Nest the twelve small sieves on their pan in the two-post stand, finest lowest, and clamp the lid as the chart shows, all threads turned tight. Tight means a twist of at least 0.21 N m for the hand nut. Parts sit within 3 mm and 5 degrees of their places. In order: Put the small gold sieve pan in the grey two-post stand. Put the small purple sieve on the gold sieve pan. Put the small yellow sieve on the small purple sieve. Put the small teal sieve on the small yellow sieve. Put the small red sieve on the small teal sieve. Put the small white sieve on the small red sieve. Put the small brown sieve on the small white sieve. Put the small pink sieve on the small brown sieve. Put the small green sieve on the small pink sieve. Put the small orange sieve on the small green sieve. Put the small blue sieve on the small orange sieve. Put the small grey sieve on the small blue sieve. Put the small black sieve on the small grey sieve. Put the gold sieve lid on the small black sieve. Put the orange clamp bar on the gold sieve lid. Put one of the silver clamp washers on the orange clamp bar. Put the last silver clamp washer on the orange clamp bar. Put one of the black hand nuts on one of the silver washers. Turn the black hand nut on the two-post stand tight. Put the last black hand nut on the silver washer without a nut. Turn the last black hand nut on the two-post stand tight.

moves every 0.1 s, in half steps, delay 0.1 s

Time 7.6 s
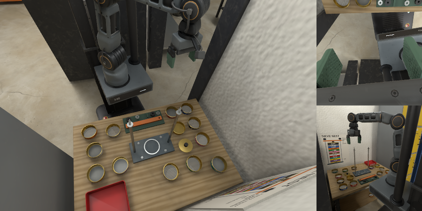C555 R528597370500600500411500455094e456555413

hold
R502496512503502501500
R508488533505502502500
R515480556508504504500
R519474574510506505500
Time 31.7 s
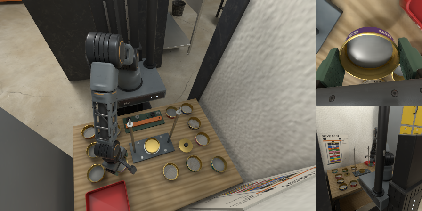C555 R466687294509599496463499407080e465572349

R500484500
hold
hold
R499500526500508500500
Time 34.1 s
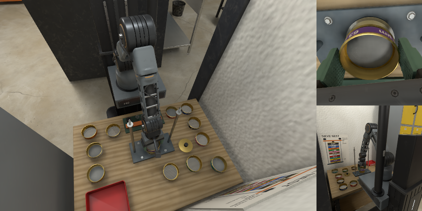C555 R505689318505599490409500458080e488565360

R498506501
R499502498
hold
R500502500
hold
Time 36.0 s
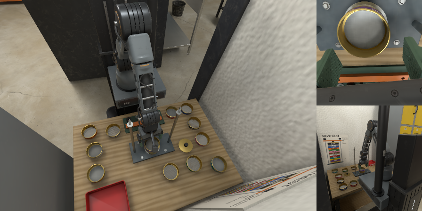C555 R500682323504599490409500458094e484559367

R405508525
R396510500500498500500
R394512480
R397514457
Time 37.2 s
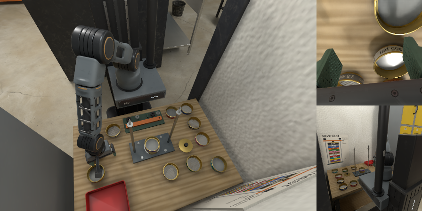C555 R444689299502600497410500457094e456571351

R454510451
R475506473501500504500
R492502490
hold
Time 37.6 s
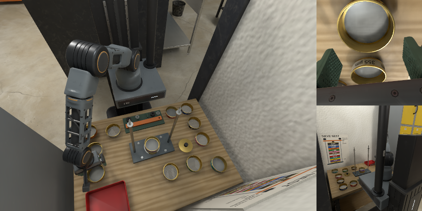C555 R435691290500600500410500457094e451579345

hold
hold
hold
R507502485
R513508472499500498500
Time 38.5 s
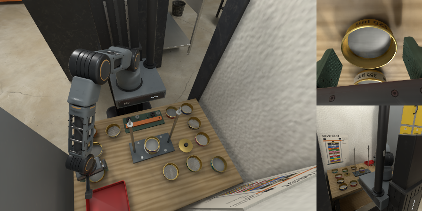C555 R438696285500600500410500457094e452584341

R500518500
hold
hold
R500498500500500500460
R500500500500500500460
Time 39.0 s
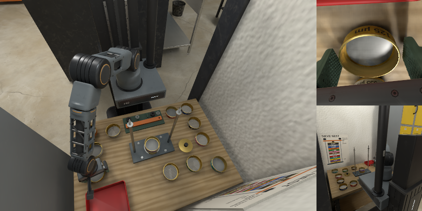C555 R438699285500600500410500457094e452587340

R500500500500500500460
R500500500500500500460
R500500500500500500460
R500500500500500500490
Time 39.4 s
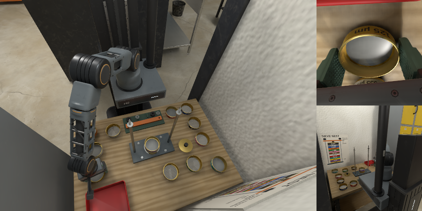C555 R438699285500600500410500457081e452587340

R500498500500500500490
R500488500500500500490
R500474500
R500454500
R499436498
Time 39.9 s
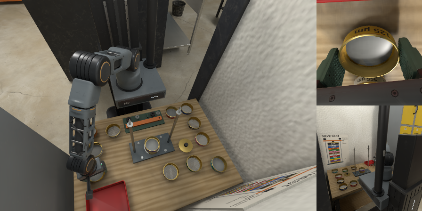C555 R438696285500600500410500457081e452585341

R499428498
R500434500
R500458500
hold
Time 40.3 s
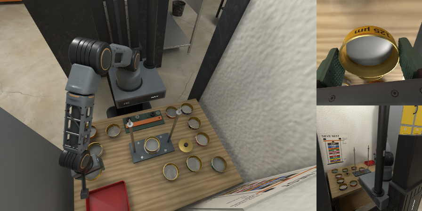C555 R438682285500600499410500457081e453577346

hold
hold
R526496495503502501500
R553492489505504502500
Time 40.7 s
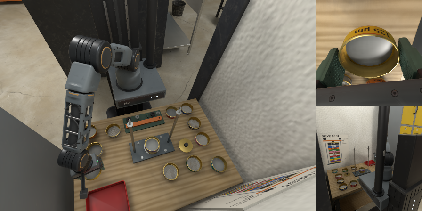C555 R438681284500600500410500457081e454576347

R579488483508506505500
R591486481510506505500
R599486480512508504500
R602486481512508504500
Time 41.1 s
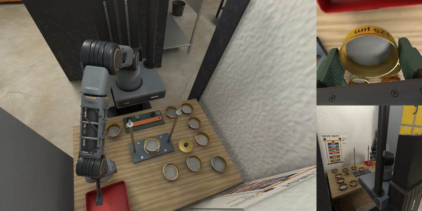C555 R455679281497600506408500461081e462577345

R603486485510508505500
R603486491510506503500
R602490505507506502500
R597492519504506500500
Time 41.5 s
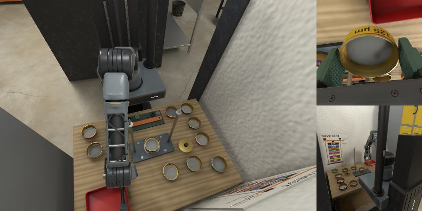C555 R477676278495599514406500466081e473581342

R586494543499504498500
R577500563495502498500
R562504580492502496500
R550506588490502497500
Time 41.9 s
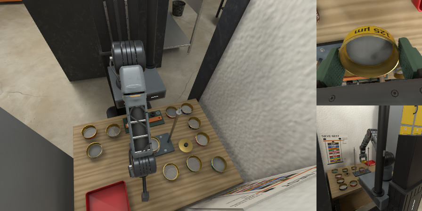C555 R495676288495599513405500468081e481577346

R538504597488500496500
R531504600488500496500
R522508592490500495500
R514514582490500495500
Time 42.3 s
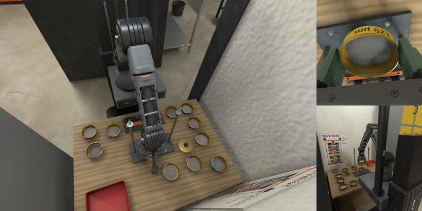C555 R503677308498600504405499469081e485566358

R506522557
R504526533497502497500
R502526512
R500518504500500500500
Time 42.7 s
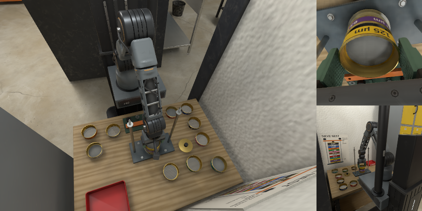C555 R504682318501600499405500470081e486562363

R500512500
R500510500
R500510500
R500508500
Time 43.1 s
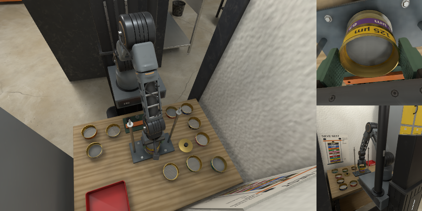C555 R504685319500600499405500469081e487564362

hold
hold
R500502500500500500514
hold
hold
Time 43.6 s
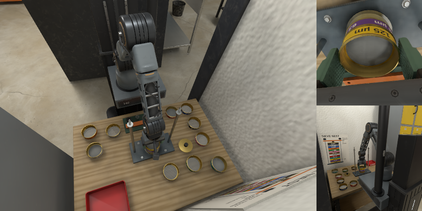C555 R504685319500600499405500469081e487564361

hold
R499500498
hold
R500488500
R500464500
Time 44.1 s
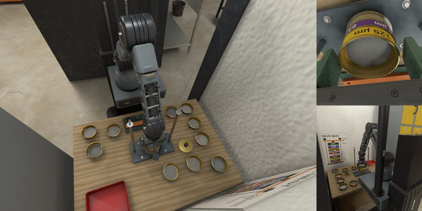C555 R504685318500600499405500469094e487564361

R503452497
R508458486500498500500
R522472466503492501500
R538484441505486502500
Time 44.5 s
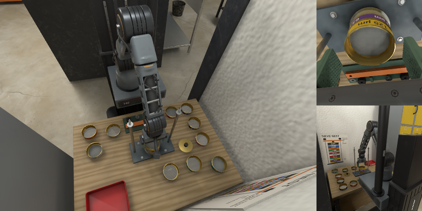C555 R505677317500600499405500469094e485561365

R552492421505484502500
R562494413505482502500
R572492418505482502500
R583490424503482501500
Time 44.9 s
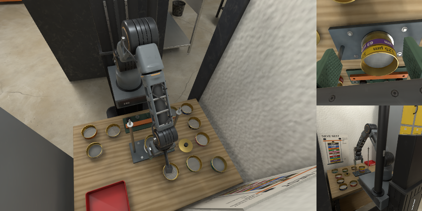C555 R515675302498600503409500459094e490568358

R594492444500486500500
R604494465497488499500
R612500486497492497500
R612506503494494496500
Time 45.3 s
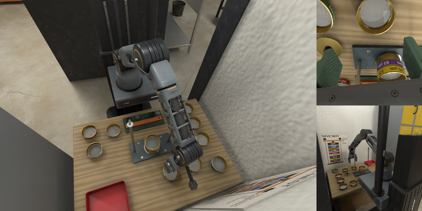C555 R534673290497600504414500449094e500579351

R611516516492494495500
R610524525489496493500
R607534529488496490500
R602542533486496490500
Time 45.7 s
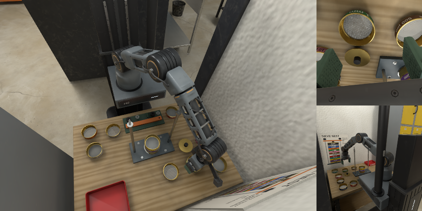C555 R557676292500600499416499445094e511588352

R596548535486496490500
R595552537485498488500
R583548533487498488500
R565540527488498492500
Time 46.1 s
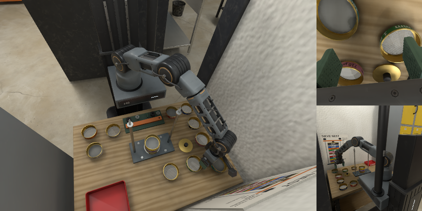C555 R578685299507599489418499443094e521596356

R542526516492498495500
R520512508
hold
hold
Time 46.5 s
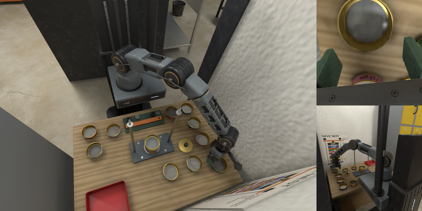C555 R588691303511598484418499442094e526601359

R512504481
R525508463499500498500
R525520463
R518528474
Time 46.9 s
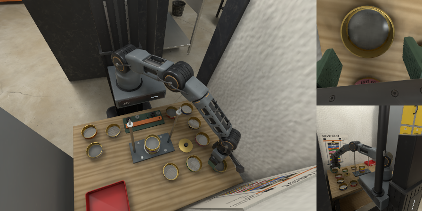C555 R590692299511598483418500442094e527607357

R512534485
R505536492
R501522497
R500508500
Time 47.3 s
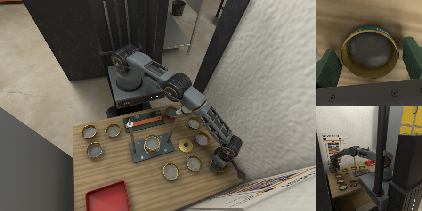C555 R593698295511598483418500442094e528619355

hold
R500500500500500500460
R500498500500500500460
R500500500500500500460
hold
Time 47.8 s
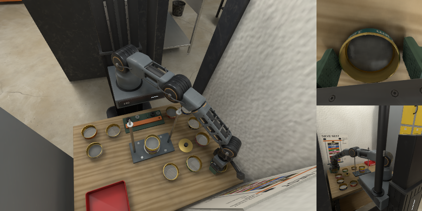C555 R593699295512598483418500442094e528620355

R500500500500500500460
R500500500500500500460
R500498500500500500490
R500488500500500500490
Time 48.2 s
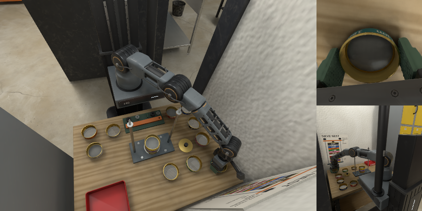C555 R593699295512598483418500442080e528620355

R500474500500500500490
R500452500
R500436500
R500426500
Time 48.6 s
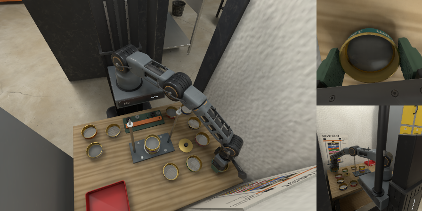C555 R593694295512598483418500442080e527616356

R500432500
R500458500
hold
hold
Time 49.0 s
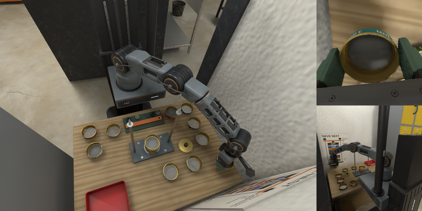C555 R593681295512598483418500442080e526608357

R472492493502500499500
R441482486504500500500
R415474478505498502500
R402474477506498504500
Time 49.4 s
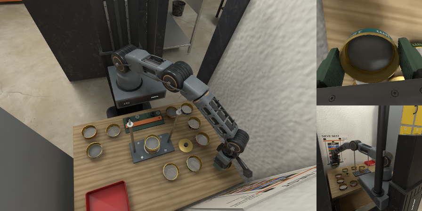C555 R587680294512598485418501442080e523602356

R394474478506500504500
R389474477504500505500
R387476478504498505500
R388480480504500505500
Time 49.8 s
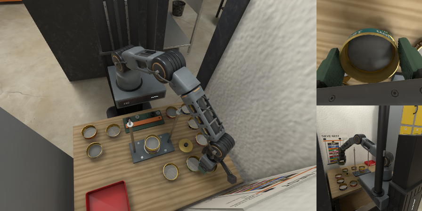C555 R566674289509599488419501441080e513588354

R388486486
R387490495
R389494511501502502500
R393498527500506500500
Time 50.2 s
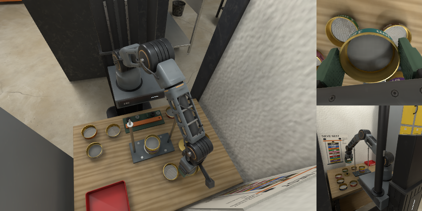C555 R542671287508599490419500441080e501578353

R400504548497510499500
R409504566495512498500
R421502581495514498500
R430502586495516498500
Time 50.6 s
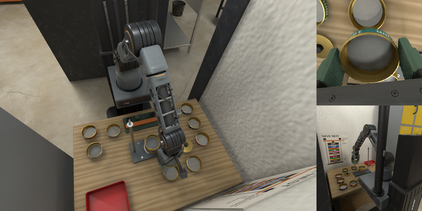C555 R521672296508599487416500446080e490566360

R435504584495516498500
R442508575495514498500
R460518553497510499500
R477526530
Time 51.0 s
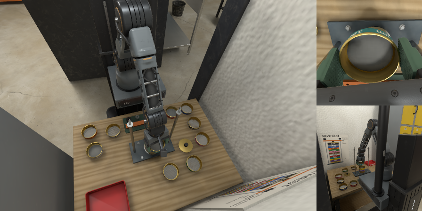C555 R508673313509598482410500456080e483557370

R492526512500502500500
R497518503
R501514502
R500512500
